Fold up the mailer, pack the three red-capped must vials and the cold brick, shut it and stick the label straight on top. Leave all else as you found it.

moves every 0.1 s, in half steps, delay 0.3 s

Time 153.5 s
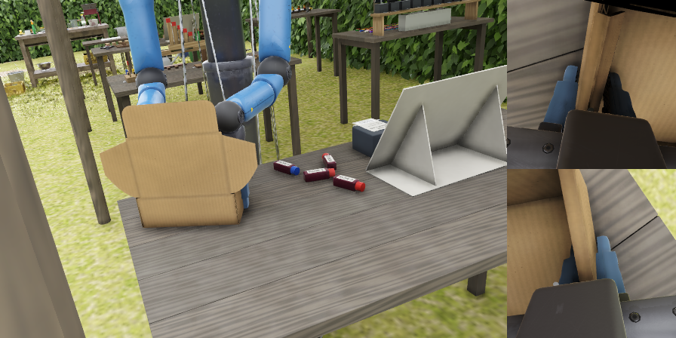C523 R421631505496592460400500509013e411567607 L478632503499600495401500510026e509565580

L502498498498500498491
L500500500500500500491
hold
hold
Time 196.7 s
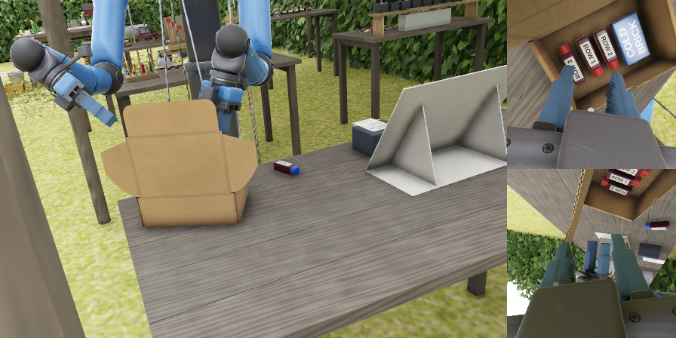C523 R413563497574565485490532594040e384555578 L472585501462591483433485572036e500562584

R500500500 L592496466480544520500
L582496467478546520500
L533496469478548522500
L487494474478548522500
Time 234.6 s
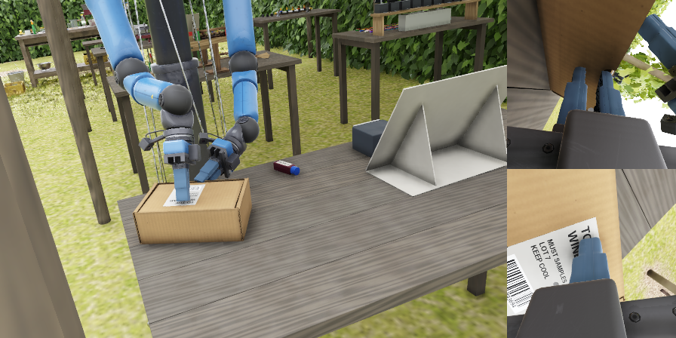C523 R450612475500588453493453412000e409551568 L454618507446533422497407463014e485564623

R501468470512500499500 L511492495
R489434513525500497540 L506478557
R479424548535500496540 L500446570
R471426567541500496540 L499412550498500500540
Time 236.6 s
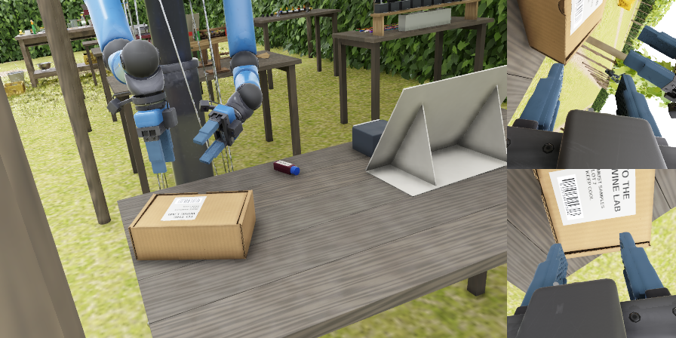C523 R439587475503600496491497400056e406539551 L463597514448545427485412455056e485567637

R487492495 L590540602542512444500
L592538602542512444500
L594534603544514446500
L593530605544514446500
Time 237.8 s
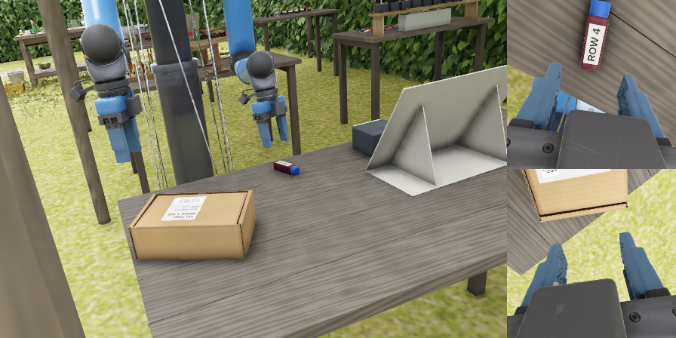C523 R427580472503600496491497400056e402538549 L506614562511599489427500432060e484568647

L528560469
L525570475
L514564485500500500463
L505552494
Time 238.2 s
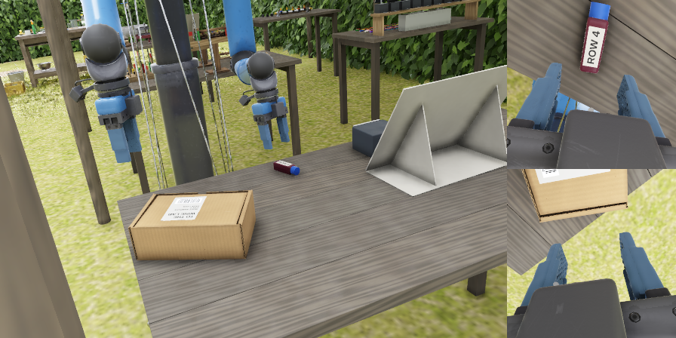C523 R427580472503600496491497400056e402538549 L508619560511599489427500432060e485567643

L500536500
L500518502
hold
hold
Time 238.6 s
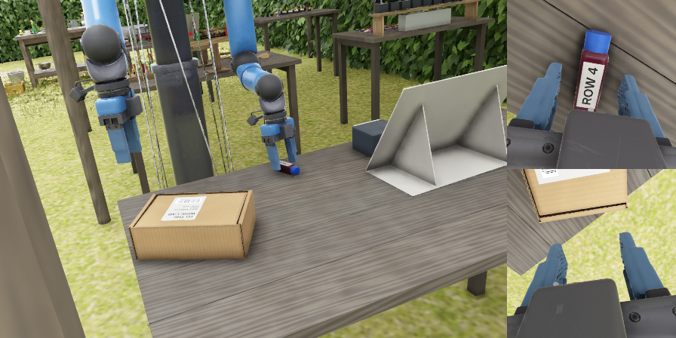C523 R427580472503600497491497400056e402538549 L510631557511599489427500432051e486567641

hold
hold
L500500502500500500497
hold
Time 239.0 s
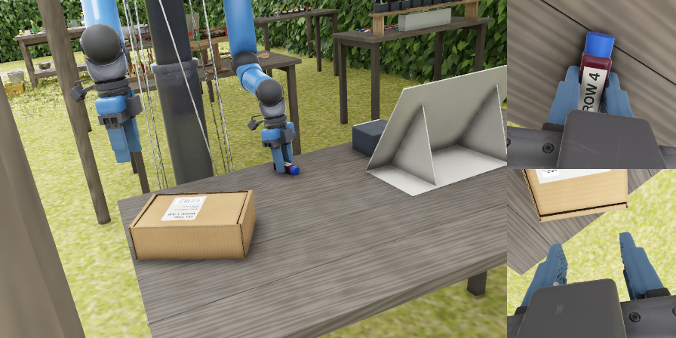C523 R427580472503600496491497400056e402538549 L510633557511599489427500432026e486567641

hold
hold
L500452500
L500402498
L498382498
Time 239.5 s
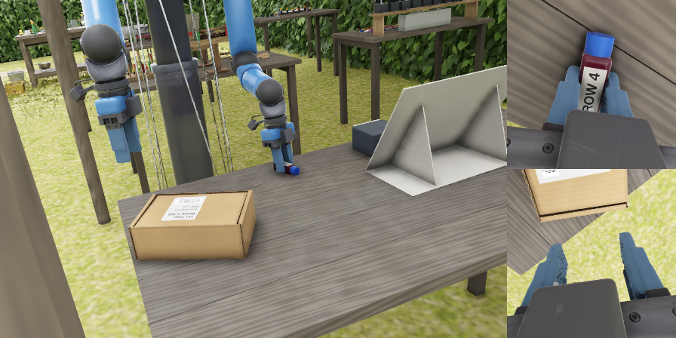C523 R427580472503600496491497400056e402538549 L510633557511599489427500432026e486567641

L490392495
L457438471500498500500
L419488445
L401512433500498500500
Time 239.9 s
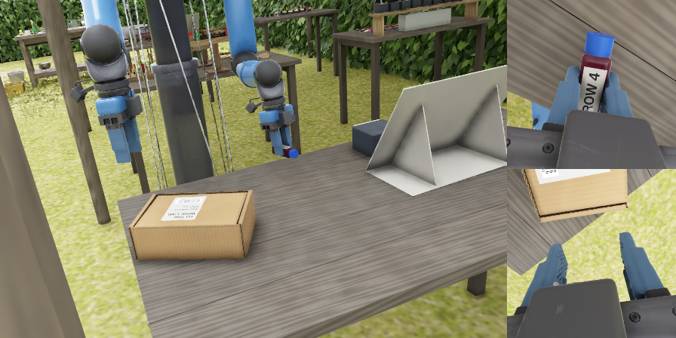C523 R427580472503600497491497400056e402538549 L510614557511599489427500432026e486567640

L397516431500496500500
L399514433
L399514433500498502500
L397514433498498502500
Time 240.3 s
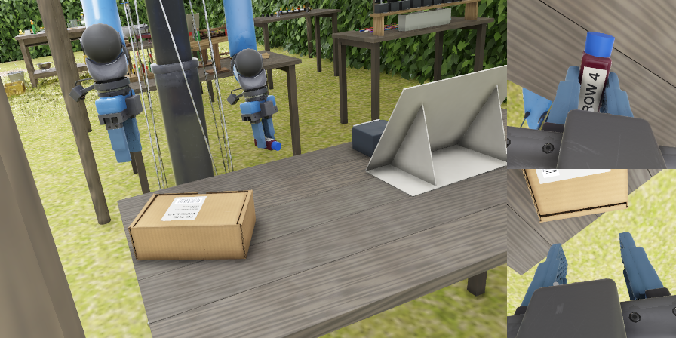C523 R427580472503600496491497400056e402538549 L493611545511599489428501431026e484566629

L397512433498498502500
L399512433500498502500
L399514431500496502500
L399514431
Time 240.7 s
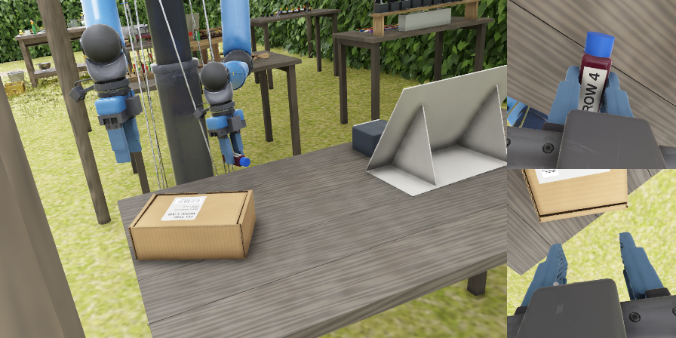C523 R427580472503600496491497400056e402538549 L471614531512599489429501429026e477561613

L404512437498498500500
L440506461
hold
L500498500
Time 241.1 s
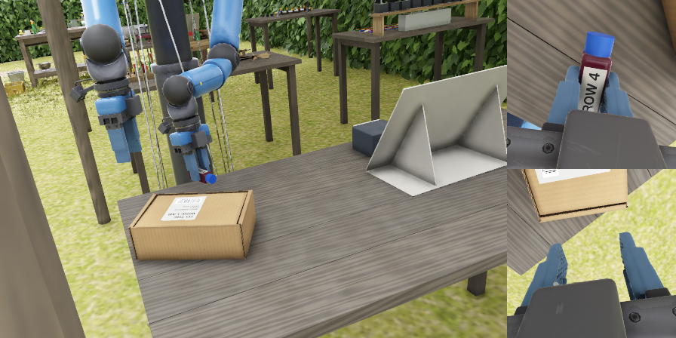C523 R427580472503600496491497400056e402538549 L449618516512599490431501428026e466549595

hold
L502498500500500502500
hold
L500522498
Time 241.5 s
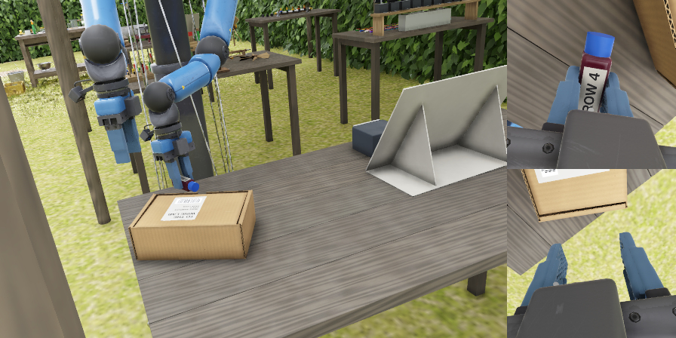C523 R427580472503600496491497400056e402538549 L444618513512599489431500428026e464547593

L500562500
L500574500
L500558500
L500532500500500500509
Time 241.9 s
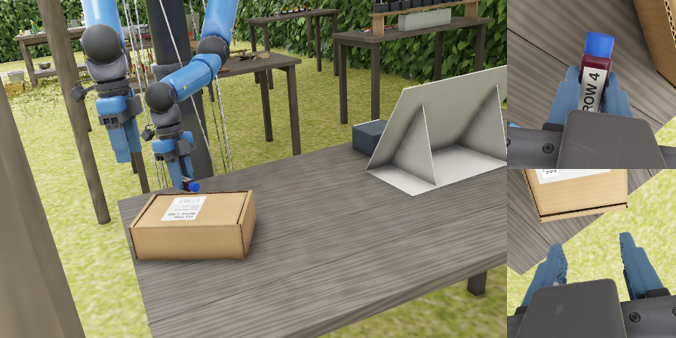C523 R427580472503600496491497400056e402538549 L444622513511599489431500428026e464546592

L500514502
hold
hold
hold
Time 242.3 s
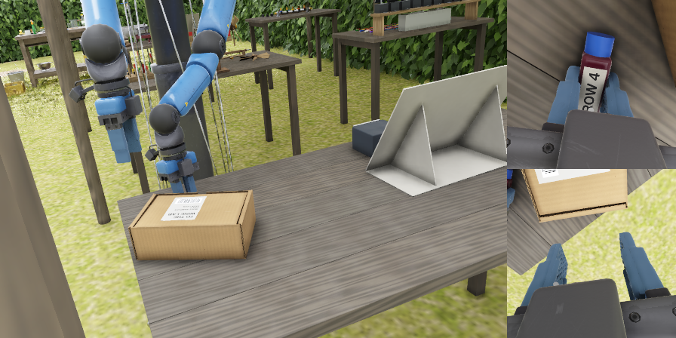C523 R427580472503600496491497400056e402538549 L444633513511599490431501428026e462542587

hold
hold
hold
hold
hold
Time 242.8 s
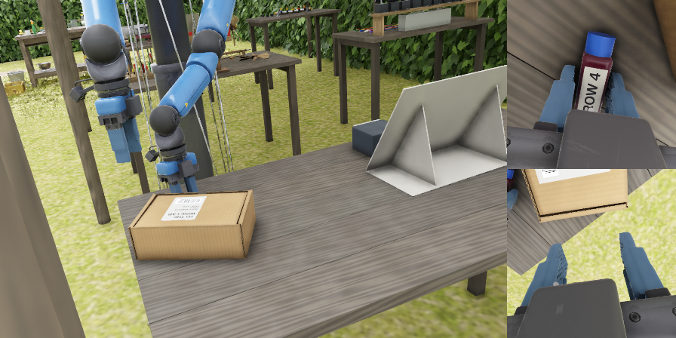C523 R427580472503600496491497400056e402538549 L444633513511599490431500428035e462542587

hold
L500498502
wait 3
L498460500
L500422500
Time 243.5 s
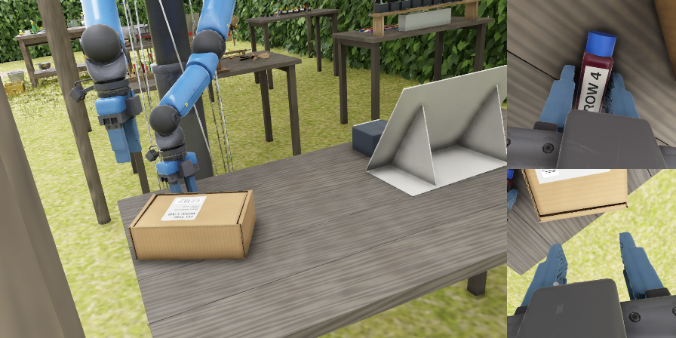C523 R427580472503600496491497400056e402538549 L444633513511599490431500428035e463542588

L517418506498500500522
L548438517
L572450524
L578454524
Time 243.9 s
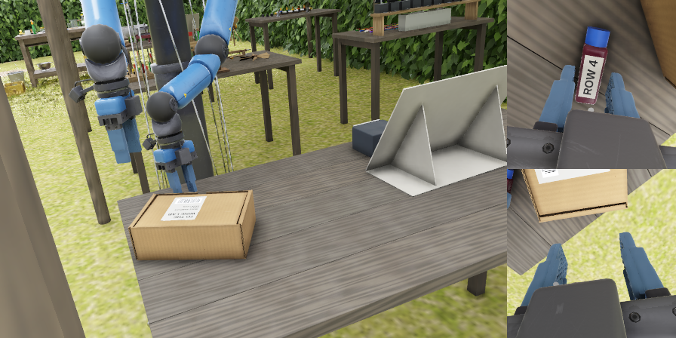C523 R427580472503600497491497400056e402538549 L445620513511599489431500428035e465548594

L560466519
L529484509
R498500500 L508496503
hold
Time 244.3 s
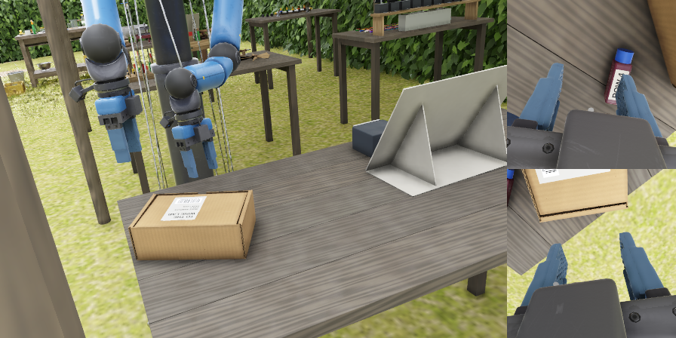C523 R427580472503600496491497400056e402538549 L459611518511599489431499428057e473555602

hold
hold
hold
hold
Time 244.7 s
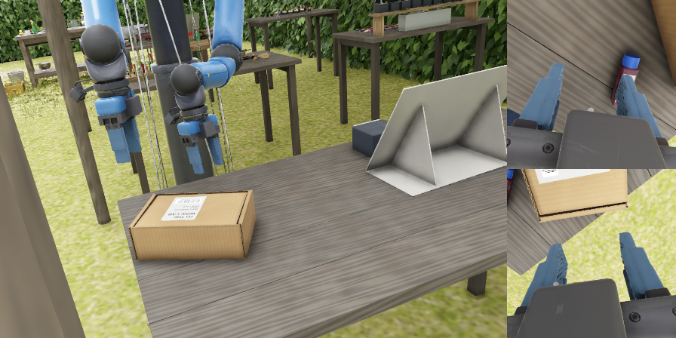C523 R426580472503600497491497400056e402538549 L460610518512599489431500428057e473555602

hold
hold
hold
hold
hold
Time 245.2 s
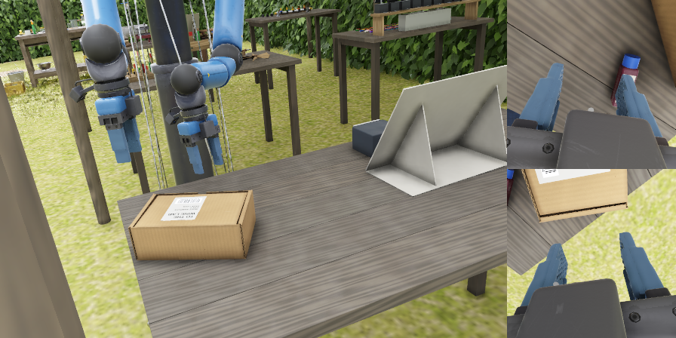C523 R427580472503600496491497400056e402538549 L460610518512599489431500428057e473555602

hold
hold
hold
hold
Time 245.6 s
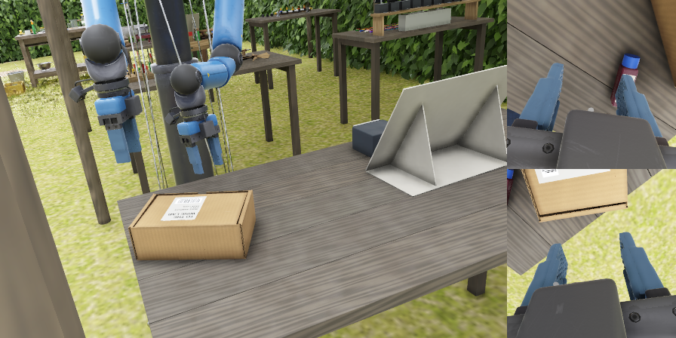C523 R427580472503600496491497400056e402538549 L460610518512599489431500428057e473555602

hold
hold
hold
hold
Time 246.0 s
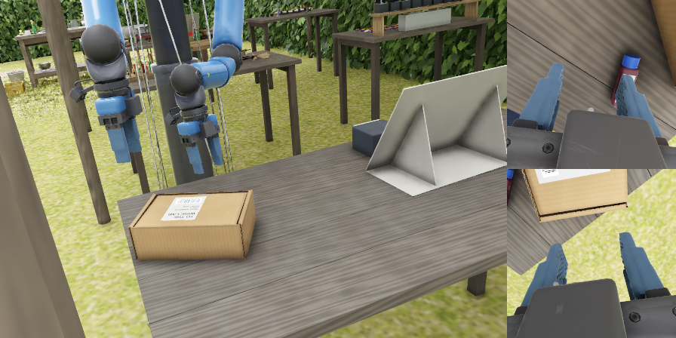C523 R427580472503600496491497400056e402538549 L460610518512599489431500428057e473555602

done
